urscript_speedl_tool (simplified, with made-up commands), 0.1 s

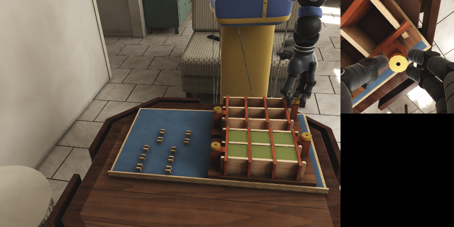R 403 619 946, -1 100 -1, 83 1 55, 30, tips 0 -27 176, 15 25 178, -15 25 178. Camera 1493, -5 57 82, 100 8 0

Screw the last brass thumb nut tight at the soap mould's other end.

speedl(in_tool([-0.004, 0.002, -0.002, 0.03, 0.02, -1.90]), a=5)
rq_move(205)
set_thumb([0.000, 0.000, 0.000])
set_index([0.000, 0.000, 0.000])
set_middle([0.000, 0.000, 0.000])
